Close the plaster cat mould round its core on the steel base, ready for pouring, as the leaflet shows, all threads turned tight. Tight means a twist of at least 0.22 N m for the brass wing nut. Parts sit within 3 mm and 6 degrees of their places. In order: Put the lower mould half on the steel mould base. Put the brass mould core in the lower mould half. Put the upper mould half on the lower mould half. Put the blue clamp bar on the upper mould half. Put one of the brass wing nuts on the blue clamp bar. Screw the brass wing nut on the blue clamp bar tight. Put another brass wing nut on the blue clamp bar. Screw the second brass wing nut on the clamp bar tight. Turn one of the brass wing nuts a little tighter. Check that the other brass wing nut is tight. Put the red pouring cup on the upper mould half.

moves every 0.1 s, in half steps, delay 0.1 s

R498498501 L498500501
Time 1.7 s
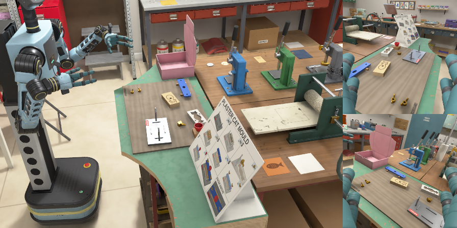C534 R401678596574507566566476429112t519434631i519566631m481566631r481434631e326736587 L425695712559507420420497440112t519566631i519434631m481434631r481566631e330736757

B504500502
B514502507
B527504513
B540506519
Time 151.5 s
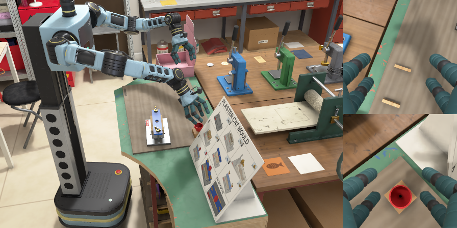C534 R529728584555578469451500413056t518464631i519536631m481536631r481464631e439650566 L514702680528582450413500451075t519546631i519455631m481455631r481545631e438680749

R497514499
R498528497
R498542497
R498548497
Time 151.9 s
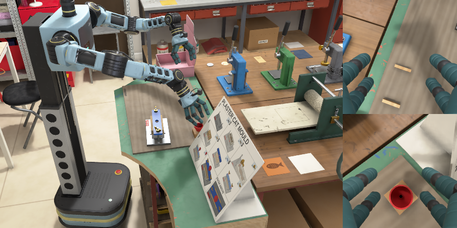C534 R529731584555578469451500413056t518464631i519536631m481536631r481464631e440651566 L514702680528582450413500451075t519546631i519455631m481455631r481545631e438680749

R496546498
R497534499
R496520501
hold
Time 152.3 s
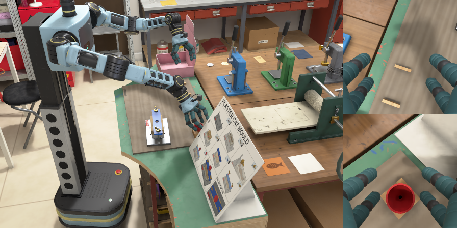C534 R529737583554578469451499413056t518464631i519536631m481536631r481464631e440656568 L514702680528582450413500451075t519546631i519455631m481455631r481545631e438680749

hold
Rt500512500i500488500m500488500r500512500
hold
Rt500503499i500495499m500496499r500504499
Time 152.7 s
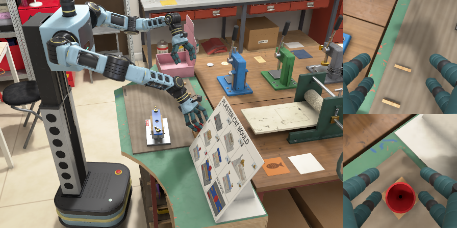C534 R529738584555578469451500413045t518470631i519531632m481531631r481469631e440656568 L514702680528582450413500451075t519546631i519455631m481455631r481545631e438680749

Rt500511497i500482495m500482495r500518495
Rt500519494i500471489m500470489r500530489
Rt500523491i500466484m500463484r500536484
Rt500494503i500510504m500498501r500501501
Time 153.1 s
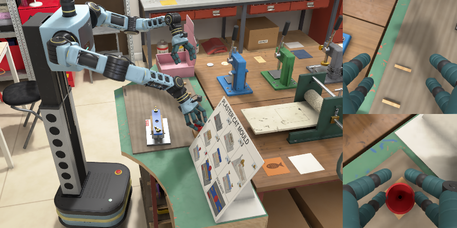C534 R529738584555578469451500413005t518487627i519508625m481525631r481475630e440656568 L514702680528582450413500451075t519546631i519455631m481455631r481545631e438680749

Ri500521508
hold
Rt500495501r500503500
R497490499m500496499
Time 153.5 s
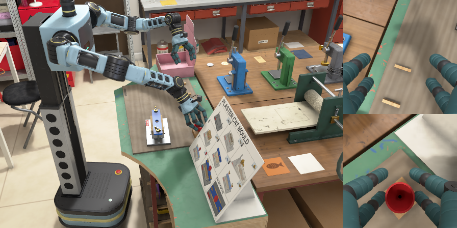C534 R529738584555578469451500413028t518477631i519521631m481527632r481473632e440656568 L514702680528582450413500451075t519546631i519455631m481455631r481545631e438680749

R497478499m500495499r500504499
R497458499r500505499
R497438499i500501500m500494499
R497436499r500506499
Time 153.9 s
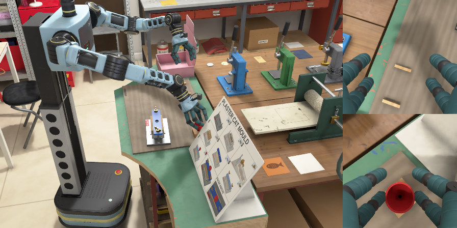C534 R529735584555578469451500413031t518476631i519523631m481527632r481473632e440655568 L514702680528582450413500451075t519546631i519455631m481455631r481545631e438680749

R497454499m500493498
Rr500507498
Rm500493498
Rm500493498r500508498
